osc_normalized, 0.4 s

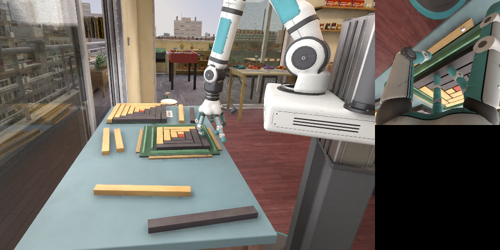R 373 -92 41, 3 1 -100, 91 41 3, 49, tips 0 -34 147, 111 -36 131, 18 26 147, -20 26 148, -112 -36 130. Base. Camera 192 819 424, 27 -89 -36, -95 -30 3

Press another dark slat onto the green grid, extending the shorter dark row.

[0.187, 0.085, 0.187, 0.004, 0.001, 0.024, 0.28, 0.000, 0.000, 0.000, 0.000, 0.000, 0.000, 0.007, -0.034, -0.020, 0.010, -0.041, -0.018, 0.000, 0.000, 0.000, 0.000, 0.000, 0.000]
